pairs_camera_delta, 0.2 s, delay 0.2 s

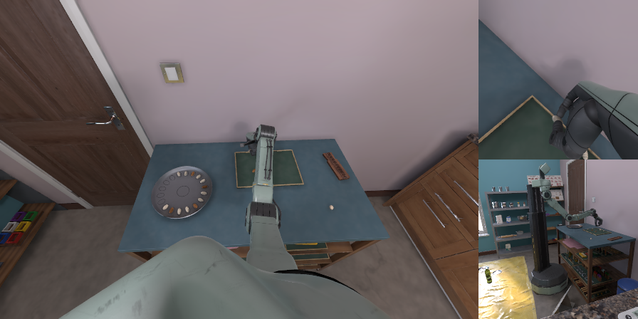R 67 -47 994, 1 65 76, -20 -75 63, 0, tips 23 41 128, 24 69 131, 8 53 78, -13 50 70. Base. Camera 1602, 0 -65 -76

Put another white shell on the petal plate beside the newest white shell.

position x=-45 y=+21 z=-21 rotation rx=-0.9 ry=-1.6 rz=-1.8 grip=-1 thumb thumb_x=+0 thumb_y=+4 thumb_z=-2 index index_x=+1 index_y=-3 index_z=-1 middle middle_x=+0 middle_y=+0 middle_z=+0 ring ring_x=-1 ring_y=+1 ring_z=-1 | base forward=+0 left=+0 turn_left=+0.0
